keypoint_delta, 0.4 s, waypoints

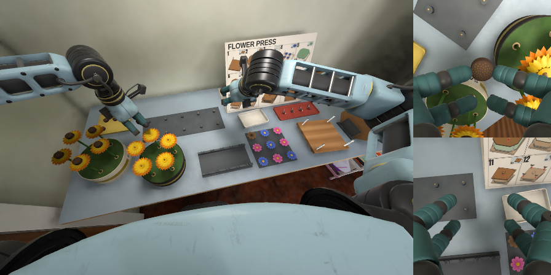R 106 368 387, -7 84 54, 99 0 13, 58, tips 19 -37 131, 19 37 131, -19 37 131, -19 -37 131. L -246 397 277, -1 100 1, 76 1 -65, 18, tips 19 17 108, 19 -17 108, -19 -13 106, -19 13 106. Base. Camera 550, 0 86 51, 100 0 0

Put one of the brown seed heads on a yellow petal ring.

R500500500505500501496500499t500500500i500500500m500500500r500500500 L539485441490499508509500485t500498499i500504498m500500500r500500500 B500500500
